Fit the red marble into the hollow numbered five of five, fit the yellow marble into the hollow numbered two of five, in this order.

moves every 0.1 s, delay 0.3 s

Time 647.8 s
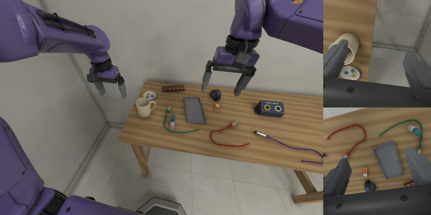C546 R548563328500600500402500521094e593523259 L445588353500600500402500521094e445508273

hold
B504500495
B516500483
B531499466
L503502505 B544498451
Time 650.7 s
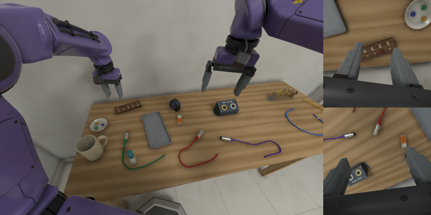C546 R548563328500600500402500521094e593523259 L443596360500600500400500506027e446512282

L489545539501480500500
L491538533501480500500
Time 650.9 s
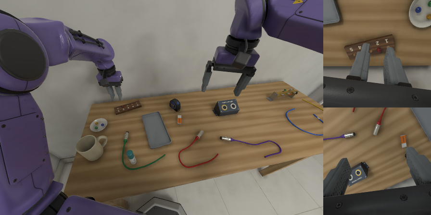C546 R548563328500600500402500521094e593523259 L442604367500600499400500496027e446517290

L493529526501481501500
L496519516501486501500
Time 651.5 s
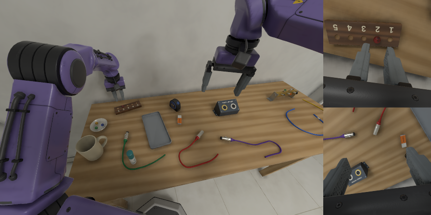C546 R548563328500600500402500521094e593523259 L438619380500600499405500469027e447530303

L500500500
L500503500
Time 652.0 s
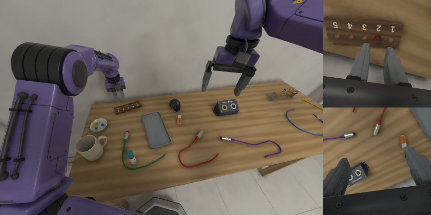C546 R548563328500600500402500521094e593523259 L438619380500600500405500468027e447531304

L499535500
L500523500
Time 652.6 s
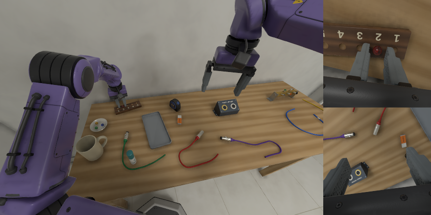C546 R548563328500600500402500521094e593523259 L438633380500600500405500468027e447536308

hold
hold
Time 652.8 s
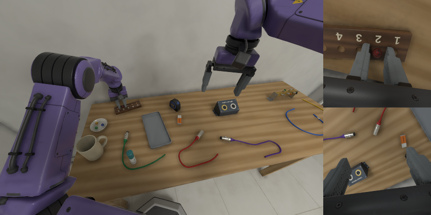C546 R548563328500600500402500521094e593523259 L438634380500600500405500468027e447537308

L500500500500500500483
hold
L500500500
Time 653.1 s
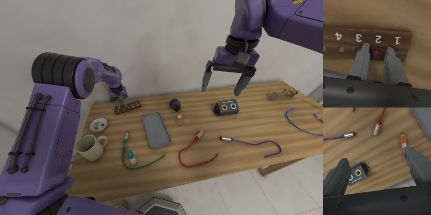C546 R548563328500600500402500521094e593523259 L438634380500600500405500468027e447537308

hold
hold
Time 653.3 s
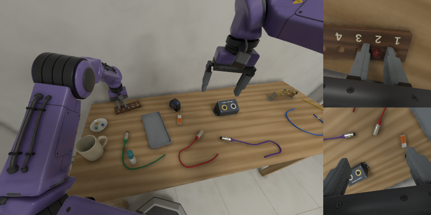C546 R548563328500600500402500521094e593523259 L438634380500600500405500468015e447537308

L500500500500500500495
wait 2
L503491501
L508483504501501500500
L522478510501502500500
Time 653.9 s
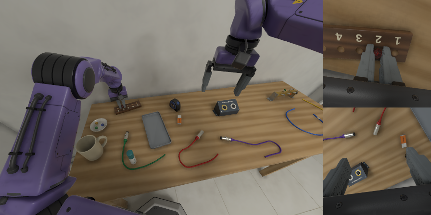C546 R548563328500600500402500521094e593523259 L438634380500600500405500468015e447537308

L535480516502503501500
L545488520502504501500
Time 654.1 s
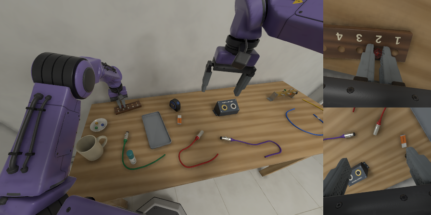C546 R548563328500600500402500521094e593523259 L439632380500600500405500469015e447536308

L548496522502504501500
L541502519502504500500
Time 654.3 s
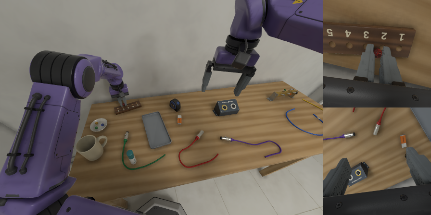C546 R548563328500600500402500521094e593523259 L443629383500600501405500470015e449536307

L531506514
L518506508501502500500
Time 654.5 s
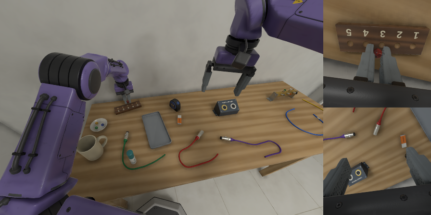C546 R548563328500600500402500521094e593523259 L450627386499600502404499472015e452538308

hold
L503501502501501500500
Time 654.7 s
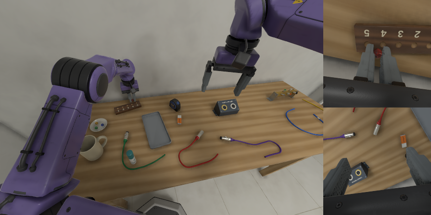C546 R548563328500600500402500521094e592523259 L456628388499600503403500474015e454541309

L501500500
hold
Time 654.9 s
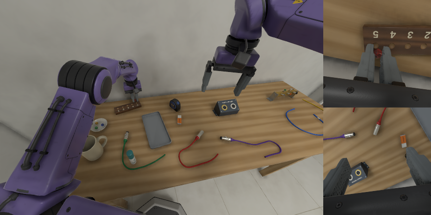C546 R548563328500600500402500521094e593523259 L458629389499600503403500475015e455542310

hold
L500508499
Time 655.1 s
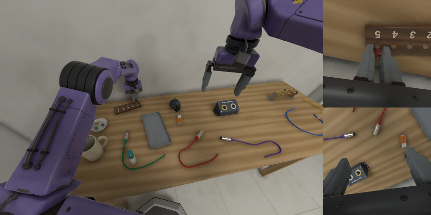C546 R548563328500600500402500521094e593523259 L458629390499600503403500475015e455542310

L500514499
L499517499
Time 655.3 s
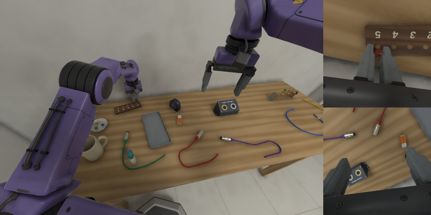C546 R548563328500600500402500521094e593523259 L458629390499600504403500475015e455542310

L499513500
hold
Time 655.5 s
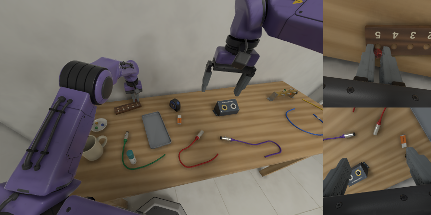C546 R548563328500600500402500521094e593523259 L458631389499600503403500475015e455543310

L500503500
hold
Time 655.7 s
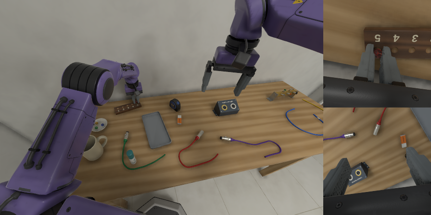C546 R548563328500600500402500521094e593523259 L458633389499600503403500475015e455544311

hold
L500500500500500500516
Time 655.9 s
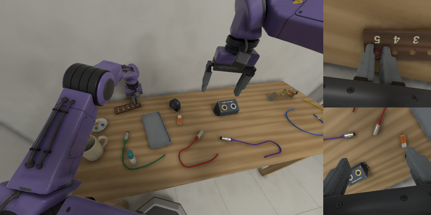C546 R548563328500600500402500521094e593523259 L458634389499600504403500475015e455544311

hold
hold
hold
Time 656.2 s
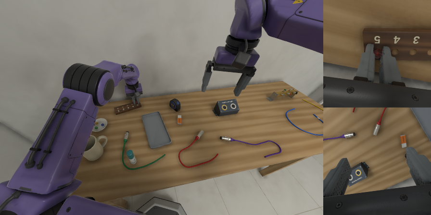C546 R548563328500600500402500521094e593523259 L458634389499600504403500475015e455544311

hold
hold
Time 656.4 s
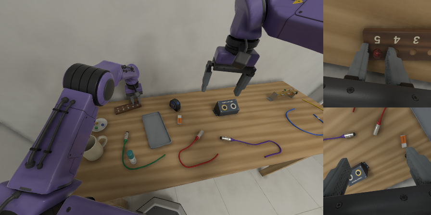C546 R548563328500600500402500521094e593523259 L458634389499600504403500475031e455544311

L500491499
L498481496499499499500
L490471488496496497500
L479468479493491495500e486477489
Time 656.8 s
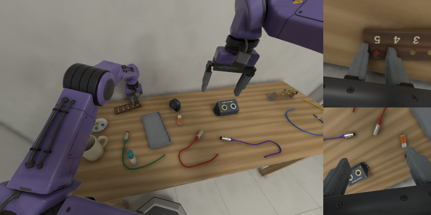C546 R548563328500600500402500521094e593523259 L458634389499600504403500475031e455544311

L466473468489487493500
L455482460487484491500
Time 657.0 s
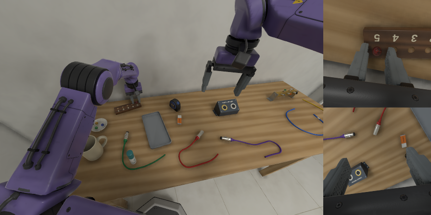C546 R548563328500600500402500521094e593523259 L458630388500600503403501474031e454542310

L448489455485482490500
L445494453485482490500
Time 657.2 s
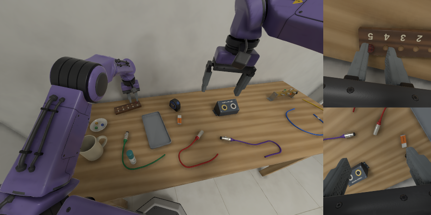C546 R548563328500600500402500521094e592523259 L453625384503600498405502468031e452537308

L443497454485481490500
L441501456485481490500
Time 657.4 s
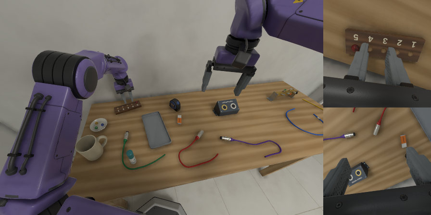C546 R548563328500600500402500521094e592523259 L445623378509599491409505459031e446533306

L439504460485481490500
L438508463484482490500
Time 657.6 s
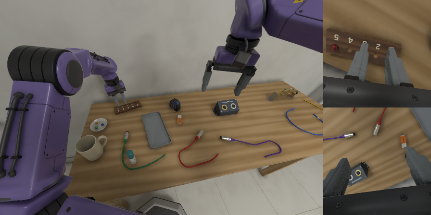C546 R548563328500600500402500521094e593523259 L437622370515598485414506450031e440531304

L441509467484482490500
L446509470485482490500
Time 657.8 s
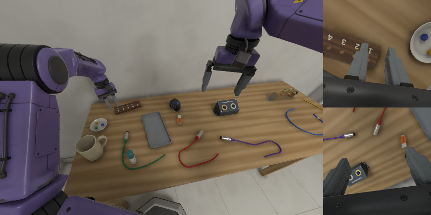C546 R548563328500600500402500521094e592523259 L427622364522595480420506441031e432530303

L456507476485482490500
L466505481486483491500
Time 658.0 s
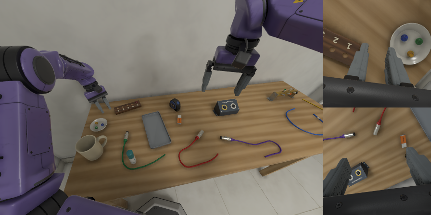C546 R548563328500600500402500521094e593523259 L418623359530592474426505433031e424532303

L479503488490488493500
L489501494494493496500
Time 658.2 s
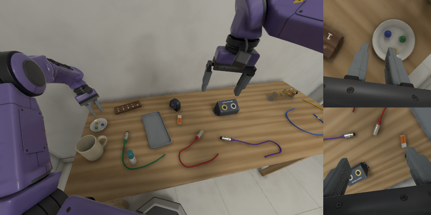C546 R548563328500600500402500521094e593523259 L410625354538588470434503425031e418535303

hold
hold
